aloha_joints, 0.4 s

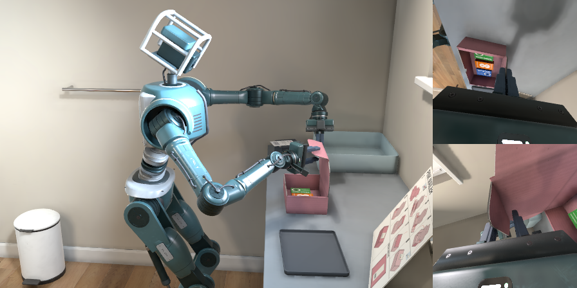R joints 42 37 -54 107 13 -18 -46, 574 -39 1015, 75 66 -5, -8 1 -100, 32. L joints 85 28 -78 57 99 -83 -61, 612 156 972, 3 -37 -93, 100 1 3, 2. Torso joints 389. Base. Camera 389 -1756 1599, -10 95 -31, 99 11 0
[1.475, 0.488, -1.362, 0.998, 1.725, -1.453, -1.072, 0.02, 0.725, 0.654, -0.943, 1.860, 0.232, -0.319, -0.800, 0.29, 0.389, 0.000, 0.000, 0.000]

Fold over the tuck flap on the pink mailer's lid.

[1.474, 0.489, -1.358, 0.995, 1.730, -1.453, -1.076, 0.00, 1.092, 0.877, -1.135, 2.009, 0.880, -0.611, -0.757, 0.37, 0.389, 0.000, 0.000, 0.000]
